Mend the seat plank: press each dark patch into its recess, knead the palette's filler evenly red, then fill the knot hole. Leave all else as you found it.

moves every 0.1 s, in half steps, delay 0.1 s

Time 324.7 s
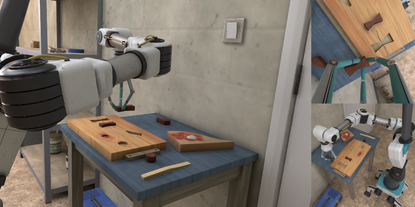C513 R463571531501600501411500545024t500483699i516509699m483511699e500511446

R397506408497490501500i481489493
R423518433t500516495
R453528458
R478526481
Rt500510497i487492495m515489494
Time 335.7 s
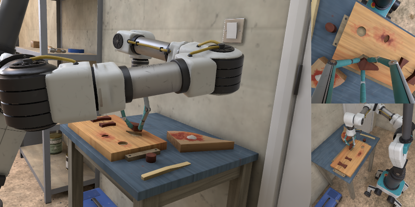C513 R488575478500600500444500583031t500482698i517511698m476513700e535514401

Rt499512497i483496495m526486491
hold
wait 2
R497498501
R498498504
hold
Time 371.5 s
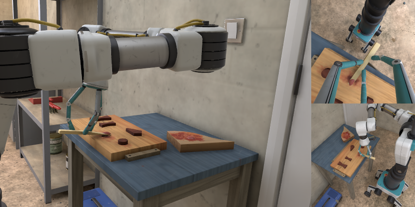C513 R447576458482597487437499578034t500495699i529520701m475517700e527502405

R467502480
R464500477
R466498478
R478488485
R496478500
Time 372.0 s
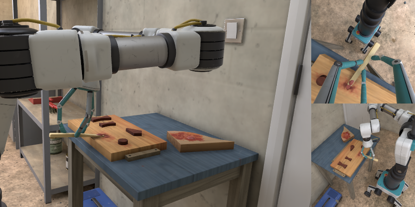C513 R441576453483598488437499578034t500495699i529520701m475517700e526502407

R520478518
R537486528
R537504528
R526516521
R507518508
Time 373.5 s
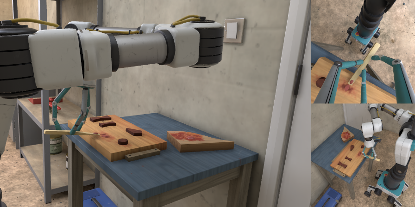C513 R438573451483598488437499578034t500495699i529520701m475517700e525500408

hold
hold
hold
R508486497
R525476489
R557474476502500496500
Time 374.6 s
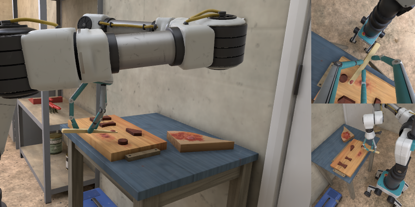C513 R457569443485598490436498577034t500495699i529520701m475517700e533499386

R635498446506496487500
R636498444506496487500
R634498443506496487500
R634500443505496489500
R635506446505496489500
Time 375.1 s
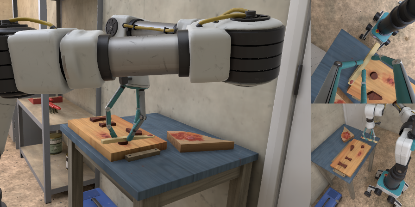C513 R488569431493600495433499575034t500495699i529520701m475517700e535502354

R627518449504496491500
R593550462e481536418
R555582477502498496500e486544449
R521588492e494542475
R505572498
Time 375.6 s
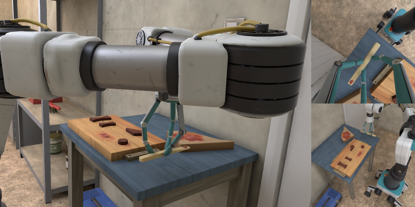C513 R512576422497600498432499573034t500495699i529520701m475517700e531509334

R497540501
hold
hold
R497498501501500498500
hold
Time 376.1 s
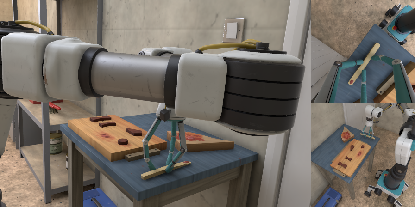C513 R513586422498600499431500573034t500495699i529520701m475517700e531514333

hold
hold
R497500501t500501499i498497499m501498499
R497502501t500499500i500500501m500500501
Ri501501500m499500500
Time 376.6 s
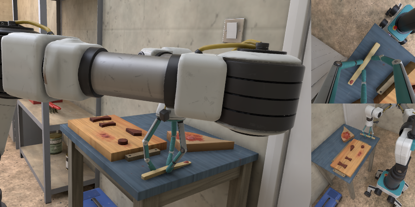C513 R513586422498600499431500573035t500493700i529520700m475517700e531514333

R497498501t500500499i502501500m498501500
R498496499t500499500i503501500m497501500
R498490499t500498500i504501500m496501500
R498468499t500487500i508502499m492503499
R497444501t500477500i511504499m489504499
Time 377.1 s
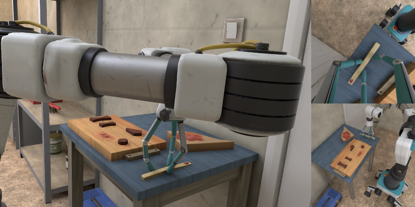C513 R513586422498600499431500573042t500490700i533522701m472519700e531514333

R497412501t500472500i513506499m486506500
R496388503t500476500i514507500m485507500
R497376501t500481500i515508500m485508500e496442503
R496380500t500483500i515508500m485508500e496442505
R496402500t500485500i514507500m487508500
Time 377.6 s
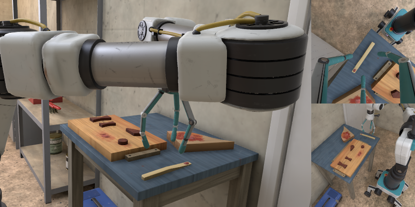C513 R513566422499600499432500573099t500452700i554531700m450529700e531506333

R496430500t500490500i507504500m492504500
R497460501i502501500m498501500
R497480501i498499500m502499500
Ri497498500m504498500
Ri496498500m504498500
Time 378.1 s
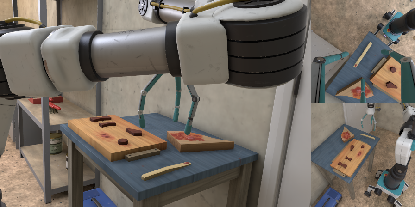C513 R513554422499600499431500573120t500440700i562536700m442534700e530499334

Ri496498500m504498500
Ri496498500m504498500
Ri496498500
Ri496497500
Ri496497500
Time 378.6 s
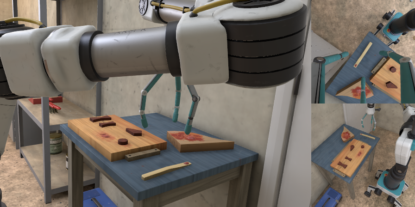C513 R513554422498600499431500573111t500440700i556533700m447531700e530499335

hold
hold
hold
hold
hold
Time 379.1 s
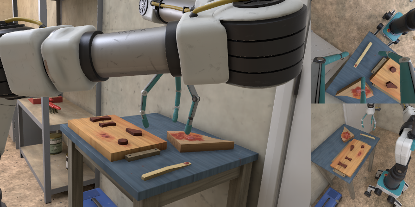C513 R513554422498600499431500573109t500440700i554531700m447531700e530499335

done
